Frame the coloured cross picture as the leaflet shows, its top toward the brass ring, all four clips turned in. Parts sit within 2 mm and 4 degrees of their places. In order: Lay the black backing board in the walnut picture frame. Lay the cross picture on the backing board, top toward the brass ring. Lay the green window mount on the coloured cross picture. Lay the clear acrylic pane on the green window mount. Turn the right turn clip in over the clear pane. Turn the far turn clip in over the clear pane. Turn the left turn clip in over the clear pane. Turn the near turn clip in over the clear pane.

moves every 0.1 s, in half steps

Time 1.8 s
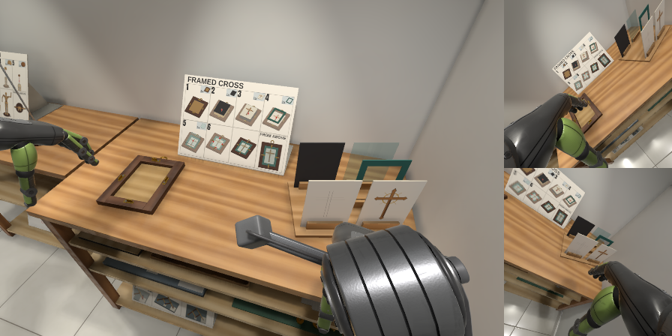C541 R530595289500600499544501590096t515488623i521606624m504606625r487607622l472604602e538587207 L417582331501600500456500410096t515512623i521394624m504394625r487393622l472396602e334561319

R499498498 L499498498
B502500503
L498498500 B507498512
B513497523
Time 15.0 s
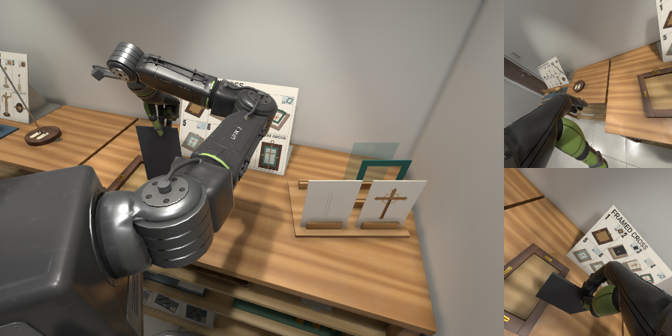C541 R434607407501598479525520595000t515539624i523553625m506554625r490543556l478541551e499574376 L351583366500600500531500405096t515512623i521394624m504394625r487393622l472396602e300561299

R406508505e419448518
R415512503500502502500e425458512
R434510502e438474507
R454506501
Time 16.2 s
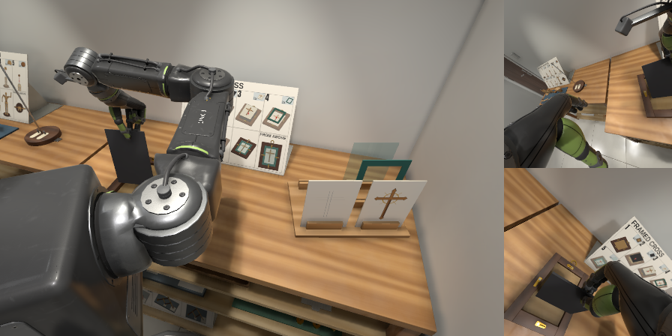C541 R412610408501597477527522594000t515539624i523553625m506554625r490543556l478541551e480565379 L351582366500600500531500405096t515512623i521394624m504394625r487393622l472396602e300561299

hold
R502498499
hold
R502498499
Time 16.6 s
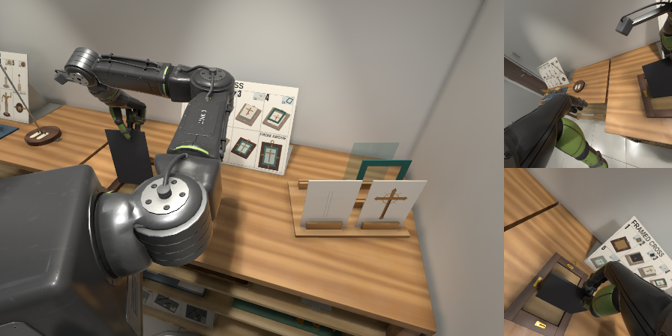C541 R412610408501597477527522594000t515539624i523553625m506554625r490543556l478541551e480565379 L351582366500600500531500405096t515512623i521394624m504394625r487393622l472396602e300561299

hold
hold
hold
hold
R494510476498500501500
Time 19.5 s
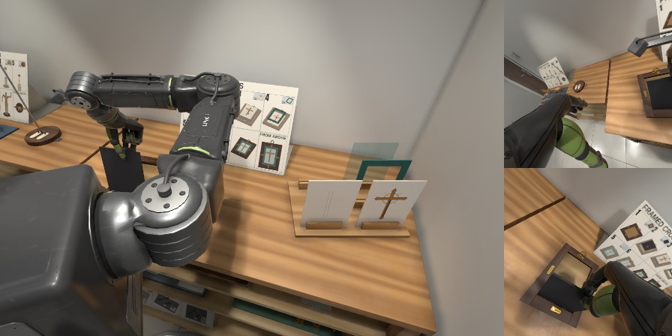C541 R410619397494597476526525593000t514539624i523552625m506554625r490543556l478541551e483568379 L351582366500600500531500405096t515512623i521394624m504394625r487393622l472396602e300561299

R502506507494500500500t501500500i500499500m500499500
R506510518487500503500t500498500i500502500m500502500
R508514527482498506500t500496500i500505500m500505500
R509510529487500503500t500491500i501512500m500512500r500499502l500499501
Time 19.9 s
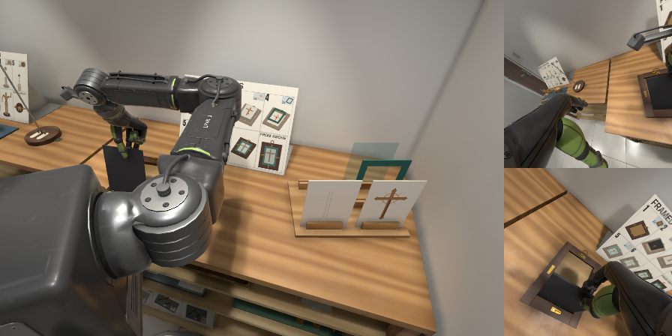C541 R411621399492595469525531591003t514536625i523554625m506555625r490543556l478541551e484570379 L351582366500600500531500405096t515512623i521394624m504394625r487393622l472396602e300561299

R508504525496500501500t500479500i500521500m500522501r500497503l500498505
R509506531t501483500i500519500r500499505l501498505
R512512540m500510500r500499503l501498504
R510526540r500500502l501500504
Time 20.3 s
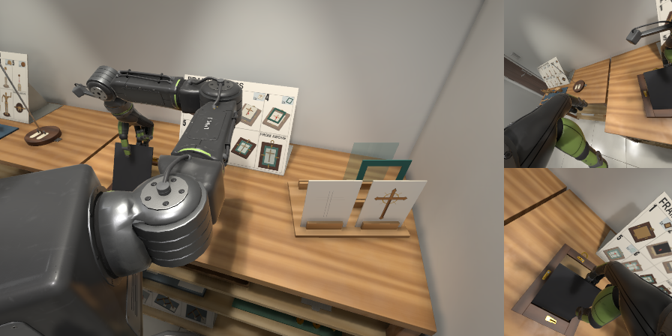C541 R413624408492593465525536590045t515517625i523576626m507577626r490541561l479539556e484572379 L351582366500600500531500405096t515512623i521394624m504394625r487393622l472396602e300561299

R508536533r500500502
R508544525r500500502l500500503e496516501
R507546520502498500500r500500502
R505548514r500500502l500500501
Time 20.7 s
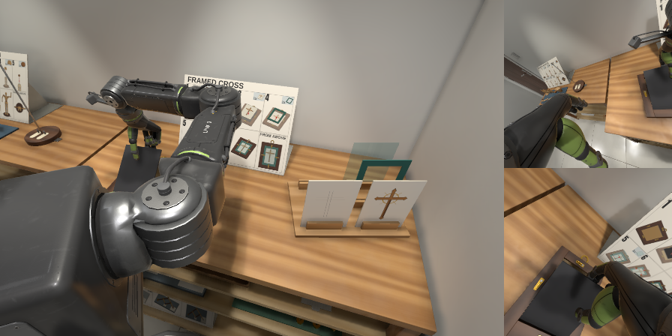C541 R414633414492593465524535590046t515516625i523578626m507577625r490541563l479539559e484576379 L351582366500600500531500405096t515512623i521394624m504394625r487393622l472396602e300561299

R505548512502498500500r500500502
R507546514504498501500r500500502
R506540518
R507532522502498500500
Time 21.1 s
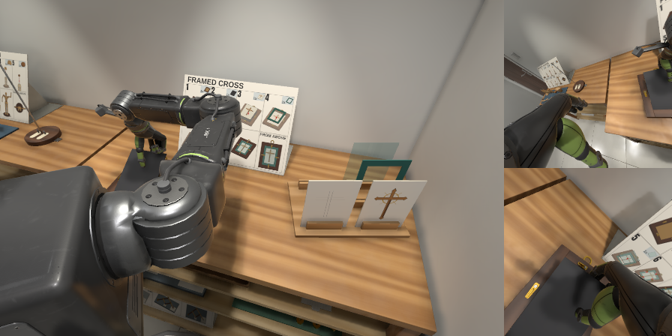C541 R415644418492594467523534591047t515516625i523578626m507577625r490541566l479539560e483581379 L351582366500600500531500405096t515512623i521394624m504394625r487393622l472396602e300561299

R507528522
R507526522
R507524522
R507514520
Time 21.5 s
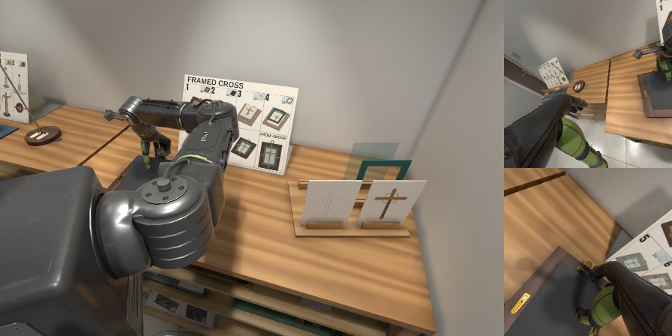C541 R416650423492594467522534591047t515516625i523578626m507577625r490541566l479539560e481584379 L351582366500600500531500405096t515512623i521394624m504394625r487393622l472396602e300561299

R508502518
R506492516
R503484513504500501500
R501464502506500500500e503474503
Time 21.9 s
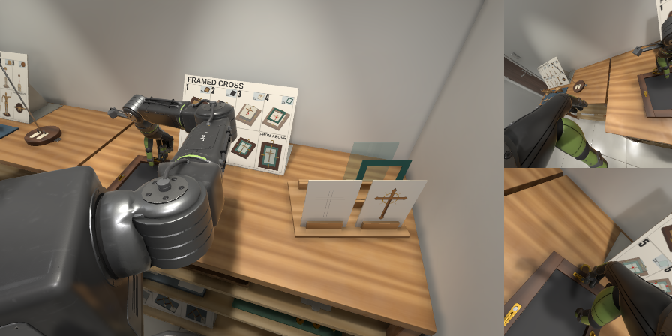C541 R417650427492594468522533592046t515516625i523577626m507577625r490541566l479539560e480584379 L351582366500600500531500405096t515512623i521394624m504394625r487393622l472396602e300561299

R501446494509500498500e510466502
R500448492509500498500
R500464492506500500500
R501480496
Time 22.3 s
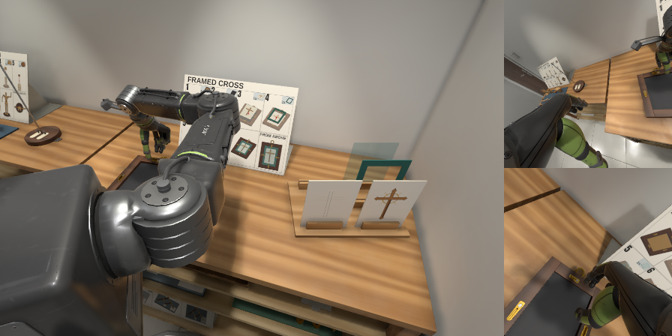C541 R417640426493596473522528594046t515516625i523577626m507577625r490541566l479539560e483578379 L351582366500600500531500405096t515512623i521394624m504394625r487393622l472396602e300561299

hold
R500498498
hold
hold
hold
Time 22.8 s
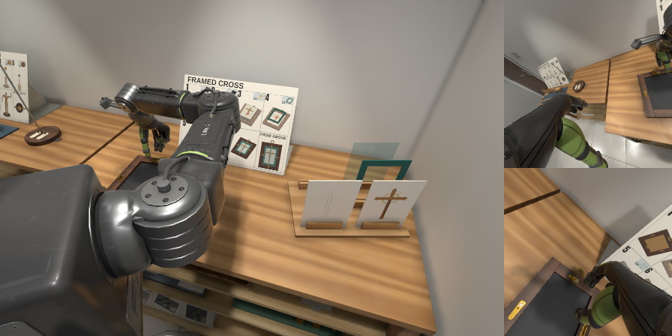C541 R417639426493596473522528594046t515516625i523577626m507577625r490541566l479539560e483578379 L351582366500600500531500405096t515512623i521394624m504394625r487393622l472396602e300561299

R512490495500500498500t500512500i500488500m500488500
R525480490502498499500t500505500i500498500m500498500
R548464481504496499500t500504500i500496500m500497500
R567452474505496497500t500505500i500495500m500495500
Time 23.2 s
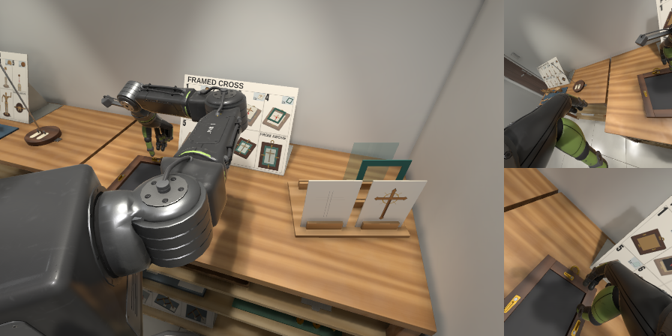C541 R421637425494596474521526594034t515523625i523572626m507572626r490541566l479539560e489576378 L351582366501600500531500405096t515512623i521394624m504394625r487393622l472396602e300561299

R580442469505496497500t500505500i500494500m500494500
R585436466505494497500t500502500i500498500m500498500
R587434467507494496500t500506499i500496499m500497499l500500499e583468468
R588438465505494495500t500502500i500498500m500498500l501500500e585470460
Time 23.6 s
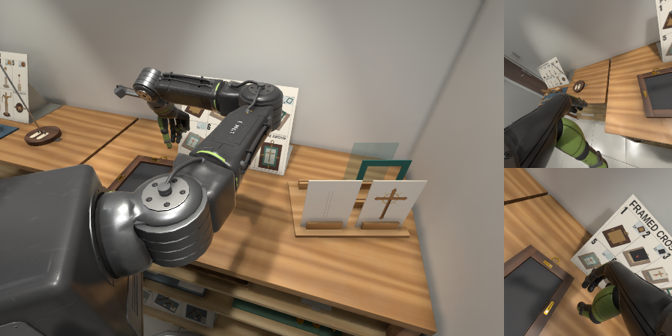C541 R440622418498598480518520596024t515527625i524566626m507567625r490541566l479539560e508570372 L351582366500600500531500405096t515512623i521394624m504394625r487393622l472396602e300561299

R590442463505494495500i500499500e580476454
R594446464505494495500
R596452463505494497500
R596456463505494497500
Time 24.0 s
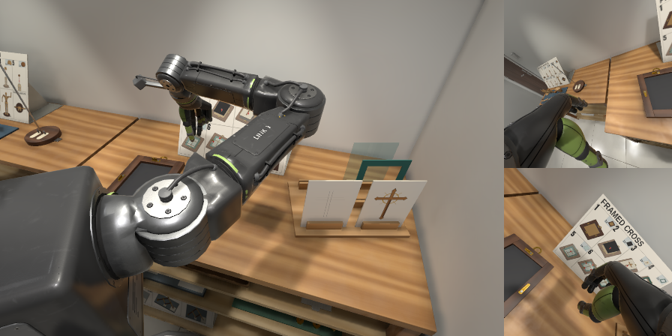C541 R461611410501599485514515598022t515529625i524565626m507565626r490541566l479539560e526567360 L351582366500600500531500405096t515512623i521394624m504394625r487393622l472396602e300561299

R599464461503496497500
R601470460503496497500
R603478460503496497500
R603484460505496497500
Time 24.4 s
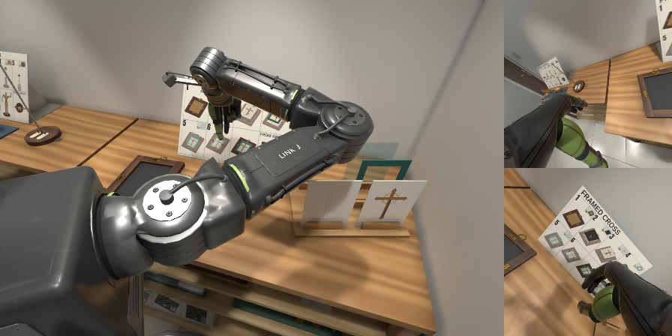C541 R483605402503599488511512599022t515529625i524565626m507565626r490541566l479539560e542569343 L352582366500600500531500405096t515512623i521394624m504394625r487393622l472396602e300561299

R603488460505496497500
R601492460503498497500
R601496460503498497500
R604498458503496497500
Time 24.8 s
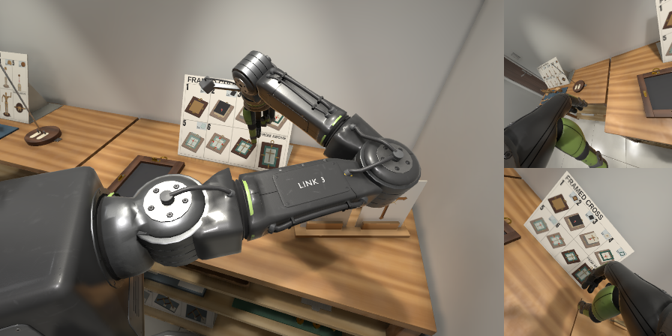C541 R506604394505599491509508599022t515529625i524565626m507565626r490541566l479539560e552574320 L352582366500600500531500405096t515512623i521394624m504394625r487393622l472396602e300561299

R604498458
R603496460502498499500e509530407
R603496460503498497500e501534418
R603498460503496497500e497528423
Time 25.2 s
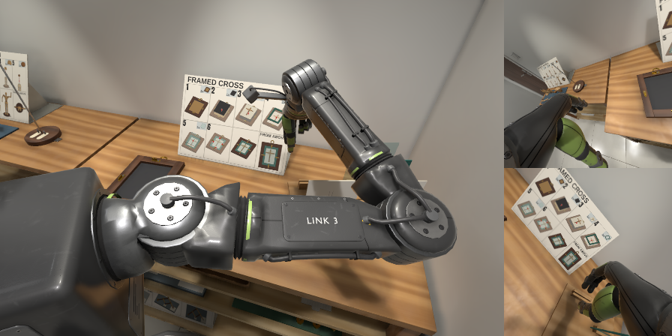C541 R529603385507600493507506600022t515529625i524565626m507565626r490541566l479539560e554580300 L352582366500600500531500405096t515512623i521394624m504394625r487393622l472396602e300561299

R603498462503496497500e494520426
R601498460503498497500e491524438
R601494460505498497500e490516452
R601498460503498497500e490516458
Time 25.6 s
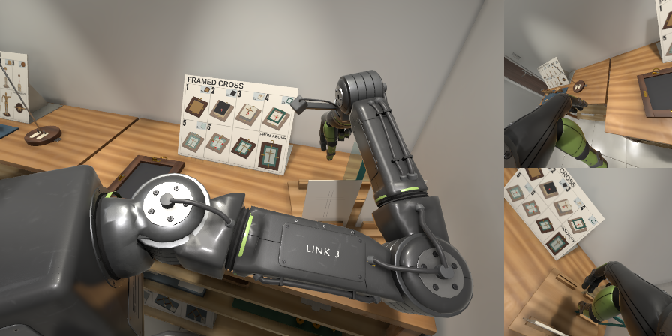C541 R549603378508600496505504600022t515529625i524565626m507565626r490541566l479539560e553584286 L352582366500600500531500405096t515512623i521394624m504394625r487393622l472396602e300561299

R603496462503498497500e491512469
R603496462503496497500e493510478
R601498460503496497500e495508486
R599500461e498504493
